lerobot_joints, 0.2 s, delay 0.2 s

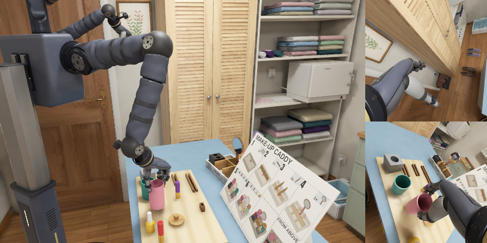R joints 12 100 -124 109 -84 -59 172, 44 -519 122, 0 0 -100, 99 -15 0, 51, tips 15 13 125, 24 79 126, 6 79 126, -10 40 59, -21 41 53. L joints 103 20 -71 87 67 -98 61, 591 41 578, 0 0 -100, -100 0 0, 96, tips 15 12 123, 21 -106 124, 4 -106 125, -13 -107 122, -28 -104 102. Torso joints 917. Base. Camera -603 -1008 632, 82 47 -32, 49 -87 -3
{"right_j1.pos": 12.0, "right_j2.pos": 100.1, "right_j3.pos": -124.3, "right_j4.pos": 108.5, "right_j5.pos": -83.5, "right_j6.pos": -59.2, "right_j7.pos": 171.8, "right_grip.pos": 53, "right_thumb_x.pos": 15.3, "right_thumb_y.pos": 13.1, "right_thumb_z.pos": 124.7, "right_index_x.pos": 24.0, "right_index_y.pos": 79.2, "right_index_z.pos": 125.7, "right_middle_x.pos": 6.1, "right_middle_y.pos": 78.5, "right_middle_z.pos": 125.7, "right_ring_x.pos": -9.8, "right_ring_y.pos": 40.2, "right_ring_z.pos": 59.0, "right_little_x.pos": -21.4, "right_little_y.pos": 40.6, "right_little_z.pos": 53.4, "left_j1.pos": 103.0, "left_j2.pos": 19.6, "left_j3.pos": -70.9, "left_j4.pos": 86.5, "left_j5.pos": 66.6, "left_j6.pos": -98.4, "left_j7.pos": 61.4, "left_grip.pos": 100, "left_thumb_x.pos": 15.1, "left_thumb_y.pos": 12.0, "left_thumb_z.pos": 123.1, "left_index_x.pos": 21.1, "left_index_y.pos": -105.7, "left_index_z.pos": 124.2, "left_middle_x.pos": 4.0, "left_middle_y.pos": -106.2, "left_middle_z.pos": 125.3, "left_ring_x.pos": -12.5, "left_ring_y.pos": -106.9, "left_ring_z.pos": 121.6, "left_little_x.pos": -28.1, "left_little_y.pos": -104.4, "left_little_z.pos": 102.2, "t1.pos": 916.5, "forward.pos": 0.0, "left.pos": 0.0, "turn_left.pos": 0.0}

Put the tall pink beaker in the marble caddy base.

{"right_j1.pos": 12.1, "right_j2.pos": 102.1, "right_j3.pos": -124.1, "right_j4.pos": 109.9, "right_j5.pos": -84.8, "right_j6.pos": -58.6, "right_j7.pos": 172.3, "right_grip.pos": 38, "right_thumb_x.pos": 15.0, "right_thumb_y.pos": 20.2, "right_thumb_z.pos": 123.4, "right_index_x.pos": 23.0, "right_index_y.pos": 77.2, "right_index_z.pos": 124.7, "right_middle_x.pos": 6.3, "right_middle_y.pos": 73.7, "right_middle_z.pos": 124.7, "right_ring_x.pos": -9.8, "right_ring_y.pos": 41.8, "right_ring_z.pos": 59.6, "right_little_x.pos": -21.5, "right_little_y.pos": 40.7, "right_little_z.pos": 53.9, "left_j1.pos": 103.1, "left_j2.pos": 19.5, "left_j3.pos": -70.9, "left_j4.pos": 86.4, "left_j5.pos": 66.6, "left_j6.pos": -98.4, "left_j7.pos": 61.4, "left_grip.pos": 100, "left_thumb_x.pos": 15.1, "left_thumb_y.pos": 12.0, "left_thumb_z.pos": 123.1, "left_index_x.pos": 21.1, "left_index_y.pos": -105.7, "left_index_z.pos": 124.2, "left_middle_x.pos": 4.0, "left_middle_y.pos": -106.2, "left_middle_z.pos": 125.3, "left_ring_x.pos": -12.5, "left_ring_y.pos": -106.9, "left_ring_z.pos": 121.6, "left_little_x.pos": -28.1, "left_little_y.pos": -104.4, "left_little_z.pos": 102.2, "t1.pos": 915.1, "forward.pos": 0.0, "left.pos": 0.0, "turn_left.pos": 0.0}
